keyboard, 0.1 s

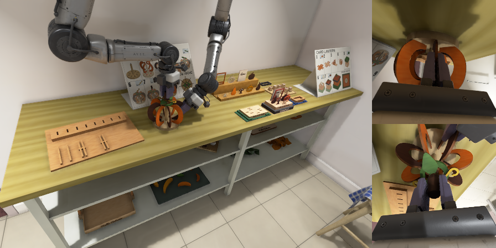R -55 399 770, 1 100 0, 83 0 -55, 21. L 17 492 792, -64 74 -20, 30 0 -95, 4. Base. Camera 555, 4 59 81, 100 -7 0

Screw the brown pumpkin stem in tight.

R> x8 L> x2
